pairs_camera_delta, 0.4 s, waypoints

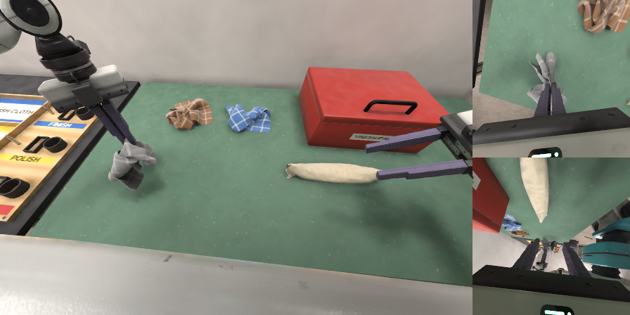R 312 7 365, -86 21 47, -11 81 -58, 60. L -282 -43 434, 10 68 72, 87 -41 27, 5. Base. Head 6 54. Camera 1268, 0 -58 -81

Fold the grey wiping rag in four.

R: position x=+0 y=+0 z=+0 rotation rx=-0.1 ry=+0.1 rz=+0.0 | L: position x=+45 y=-31 z=-46 rotation rx=-6.8 ry=-2.2 rz=-13.5 grip=-5 | base forward=+0 left=+0 turn_left=+0.0
